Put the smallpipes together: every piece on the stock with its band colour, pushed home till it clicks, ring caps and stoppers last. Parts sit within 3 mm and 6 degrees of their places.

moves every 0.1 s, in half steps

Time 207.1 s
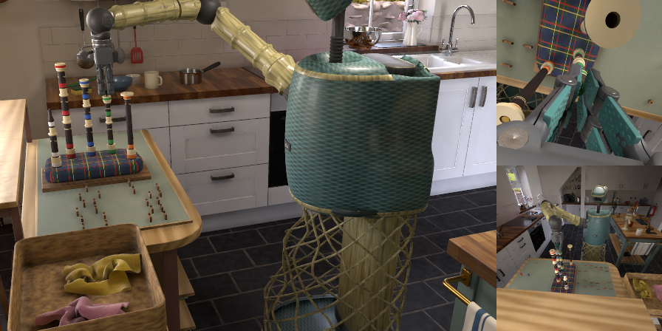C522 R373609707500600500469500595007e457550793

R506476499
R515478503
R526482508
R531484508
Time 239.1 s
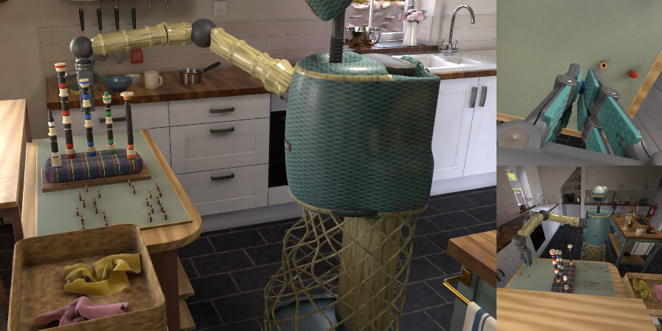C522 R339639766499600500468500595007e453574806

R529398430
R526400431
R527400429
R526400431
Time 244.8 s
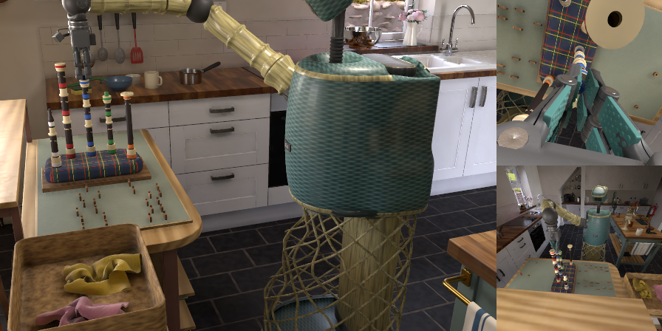C522 R357595701500600500469500595007e450547776

hold
hold
hold
hold
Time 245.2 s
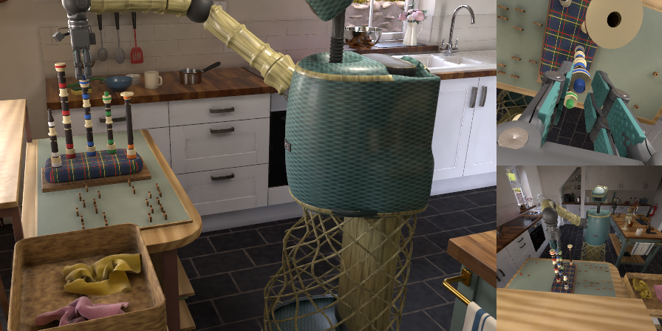C522 R357594701500600499469500595025e450547776

hold
R501484498500500500512
R501466503
R494456527500496500500
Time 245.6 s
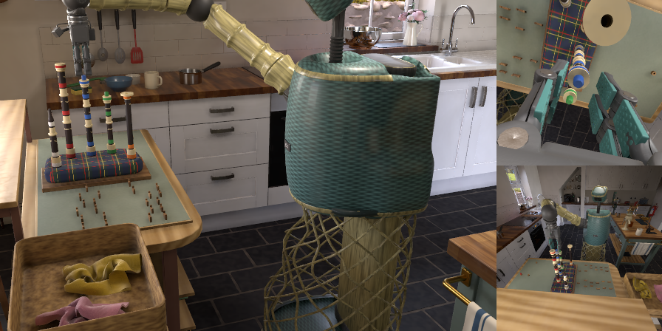C522 R356589702500600499468500595037e450546775

R485458555500492500500
R473478585500490500500
R468502603502486501500
R467524608502484501500
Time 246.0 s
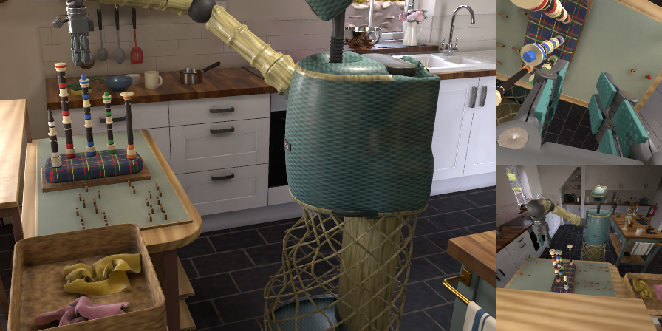C522 R350586722499600499459500591037e452548781

R471542603501484498500
R472558594501484498500
R473568588502486501500
R476576584502486501500
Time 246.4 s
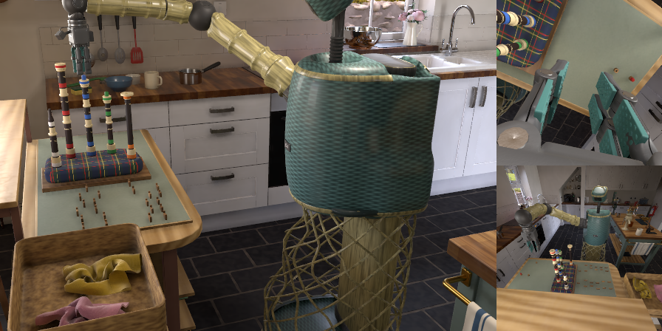C522 R344600743500600500449500586037e452556792

R476578580500486500500
R476580580500486500500
R476580580500484500500
R477580578500484500500
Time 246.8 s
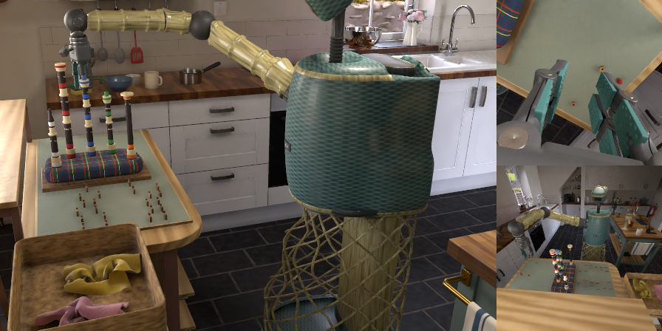C522 R338618761501600499439501579037e452566800

R476580580501486503500
R477580578502486501500
R478580581500486500500
R476580580500486500500
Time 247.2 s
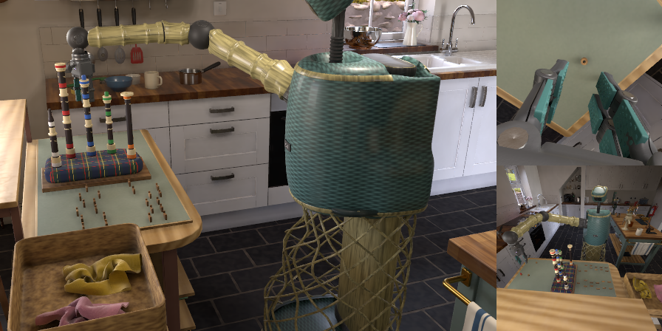C522 R333636779501600499431501572037e450577805

R476582577502486501500
R480586571502490501500
R483588563501492503500
R486580551
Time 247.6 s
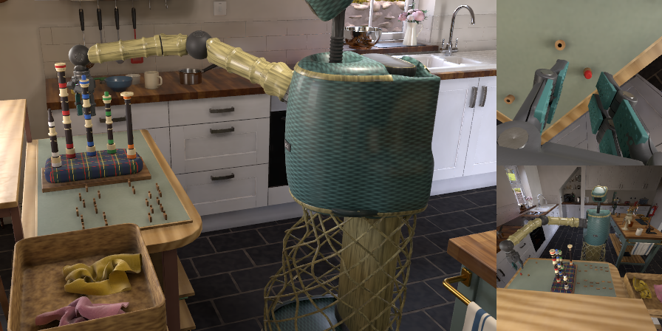C522 R328656795500600500426500567037e448587807

R489564536
R492540519
R498518506
R502504501
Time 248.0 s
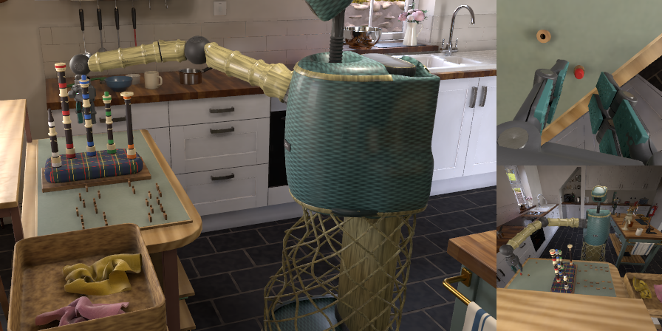C522 R327664799500600500425500567037e446592807

R502500501500500500500
hold
hold
hold
